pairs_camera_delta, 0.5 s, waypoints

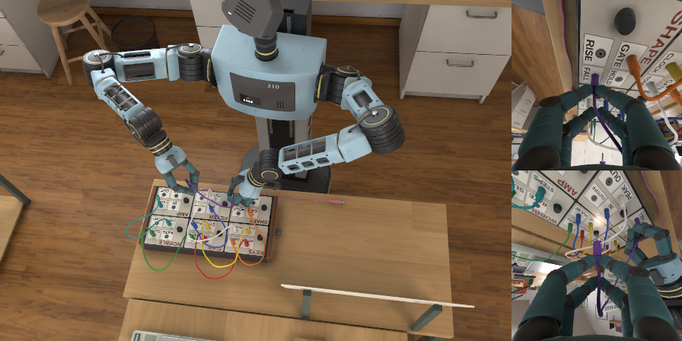R -184 51 1330, 48 79 38, 79 -58 21, 1, tips 19 -7 131, 19 10 132, -19 7 131, -19 -5 131. L -60 80 1438, -45 44 78, 4 88 -47, 3, tips 18 6 131, 19 -13 131, -19 -7 130, -19 7 130. Base. Camera 1383, -8 -48 -87

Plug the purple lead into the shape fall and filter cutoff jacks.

R: position x=+2 y=+20 z=+35 rotation rx=-0.3 ry=+0.6 rz=+0.3 grip=-1 thumb thumb_x=+0 thumb_y=+10 thumb_z=-5 index index_x=+0 index_y=-16 index_z=-8 middle middle_x=+0 middle_y=-12 middle_z=-6 ring ring_x=+0 ring_y=+13 ring_z=-7 | L: position x=+28 y=-48 z=-86 rotation rx=-0.1 ry=-0.3 rz=+0.2 grip=+41 thumb thumb_x=+0 thumb_y=+25 thumb_z=+0 index index_x=+0 index_y=-17 index_z=+0 middle middle_x=+0 middle_y=-23 middle_z=+1 ring ring_x=+0 ring_y=+22 ring_z=+1 | base forward=+0 left=+0 turn_left=+0.0
